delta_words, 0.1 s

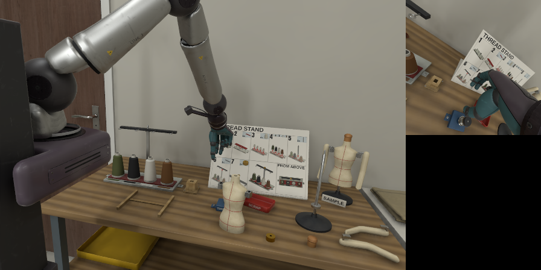R 64 308 950, -1 100 1, 34 0 94, 51, tips 15 13 125, 24 80 125, 6 80 125, -10 40 66, -22 40 59. Base. Camera 507, 1 24 97, 100 -5 0

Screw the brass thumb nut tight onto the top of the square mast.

R right 57 down 32 near 37 cw 2 tipright 1 open 1t500499500i500500500m500500500r500500500l500500500 B500500500
